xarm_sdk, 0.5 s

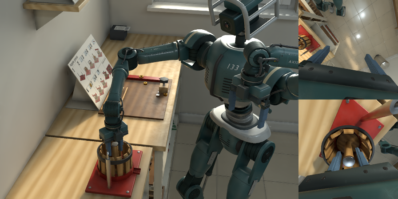R 533 -159 118, -2 0 -100, -100 0 2, 44. L 334 319 479, 0 0 -100, 0 100 0, 110. Base. Camera 1185 964 1158, -51 -69 -52, -81 59 1
right.set_servo_cartesian([533.1, -159.2, 117.9, 178.8, -0.2, -90.1])
right.set_gripper_position(338)
left.set_servo_cartesian([333.9, 318.7, 479.4, 180.0, 0.0, -180.0])
left.set_gripper_position(850)
base.move(0.0, 0.0, 0.0)

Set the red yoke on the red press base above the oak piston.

right.set_servo_cartesian([531.5, -160.8, 161.8, 178.8, -0.2, -90.1])
base.move(-0.1, 0.0, 0.0)
